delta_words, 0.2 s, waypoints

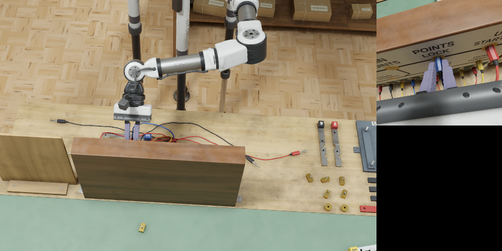R -140 1360 839, -5 71 -71, -100 -1 6, 14. Base. Camera 1596, 2 83 55, 100 -3 0

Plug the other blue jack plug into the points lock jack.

R right 1 near 1 tipaway 0 open 12 B500500500
